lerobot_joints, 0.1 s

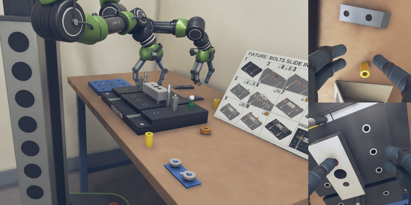R joints -58 -15 110 -29 -69 -129, 295 32 132, -3 0 -100, -98 -19 3, 70, tips 0 -44 145, 12 42 147, -12 43 147. L joints -13 4 87 -31 -65 -127, 536 168 110, 0 0 -100, 84 55 0, 38, tips 0 28 145, 12 -27 147, -12 -27 147. Torso joints 795. Base. Camera 250 -1009 413, 6 94 -33, 100 -5 5
{"right_j1.pos": -57.9, "right_j2.pos": -15.2, "right_j3.pos": 110.2, "right_j4.pos": -29.0, "right_j5.pos": -68.8, "right_j6.pos": -128.9, "right_grip.pos": 55, "right_thumb_x.pos": 0.0, "right_thumb_y.pos": -44.2, "right_thumb_z.pos": 144.9, "right_index_x.pos": 11.5, "right_index_y.pos": 42.5, "right_index_z.pos": 146.5, "right_middle_x.pos": -11.5, "right_middle_y.pos": 42.9, "right_middle_z.pos": 146.7, "left_j1.pos": -13.1, "left_j2.pos": 4.0, "left_j3.pos": 86.9, "left_j4.pos": -31.3, "left_j5.pos": -64.8, "left_j6.pos": -126.7, "left_grip.pos": 30, "left_thumb_x.pos": 0.0, "left_thumb_y.pos": 28.1, "left_thumb_z.pos": 145.3, "left_index_x.pos": 11.5, "left_index_y.pos": -27.0, "left_index_z.pos": 146.5, "left_middle_x.pos": -11.5, "left_middle_y.pos": -27.1, "left_middle_z.pos": 146.9, "t1.pos": 794.9, "forward.pos": 0.0, "left.pos": 0.0, "turn_left.pos": 0.0}

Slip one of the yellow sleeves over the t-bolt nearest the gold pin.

{"right_j1.pos": -59.2, "right_j2.pos": -20.1, "right_j3.pos": 112.6, "right_j4.pos": -34.8, "right_j5.pos": -73.9, "right_j6.pos": -115.8, "right_grip.pos": 56, "right_thumb_x.pos": 0.0, "right_thumb_y.pos": -45.0, "right_thumb_z.pos": 144.9, "right_index_x.pos": 11.5, "right_index_y.pos": 43.1, "right_index_z.pos": 146.5, "right_middle_x.pos": -11.5, "right_middle_y.pos": 43.3, "right_middle_z.pos": 146.7, "left_j1.pos": -15.8, "left_j2.pos": 12.5, "left_j3.pos": 72.2, "left_j4.pos": -31.3, "left_j5.pos": -57.2, "left_j6.pos": -126.5, "left_grip.pos": 30, "left_thumb_x.pos": 0.0, "left_thumb_y.pos": 28.2, "left_thumb_z.pos": 145.3, "left_index_x.pos": 11.5, "left_index_y.pos": -27.1, "left_index_z.pos": 146.5, "left_middle_x.pos": -11.5, "left_middle_y.pos": -27.2, "left_middle_z.pos": 146.8, "t1.pos": 794.9, "forward.pos": -0.1, "left.pos": 0.0, "turn_left.pos": 0.0}
